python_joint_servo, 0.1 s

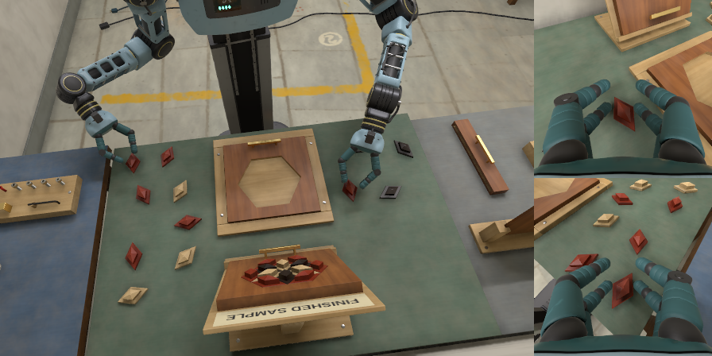R joints -29 2 57 119 75 -89 18, 300 -411 881, 67 40 -63, 51 -86 0, 32, tips 19 -24 131, 19 24 131, -19 23 131, -19 -23 131. L joints 13 51 -34 105 55 -31 82, 549 185 886, 66 -49 -57, -60 -80 -1, 32, tips 19 24 131, 19 -24 131, -19 -24 131, -19 24 131. Torso joints 735. Base. Camera 910 -106 1653, -48 8 -87, 23 97 -4
right.servo_j([-0.499, 0.039, 0.988, 2.085, 1.305, -1.547, 0.315])
right.gripper.move(0.032)
right.move_thumb(0.019, -0.024, 0.131)
right.move_index(0.019, 0.024, 0.131)
right.move_middle(-0.019, 0.023, 0.131)
right.move_ring(-0.019, -0.023, 0.131)
left.servo_j([0.232, 0.883, -0.588, 1.830, 0.961, -0.544, 1.435])
left.gripper.move(0.032)
left.move_thumb(0.019, 0.024, 0.131)
left.move_index(0.019, -0.024, 0.131)
left.move_middle(-0.019, -0.024, 0.131)
left.move_ring(-0.019, 0.024, 0.131)
torso.move(0.735)
base.move(0.000, 0.000, 0.000)

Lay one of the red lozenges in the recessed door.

right.move_thumb(0.019, -0.023, 0.131)
right.move_index(0.019, 0.025, 0.131)
right.move_middle(-0.019, 0.024, 0.131)
left.servo_j([0.224, 0.863, -0.580, 1.829, 0.915, -0.561, 1.476])
left.move_thumb(0.019, 0.023, 0.131)
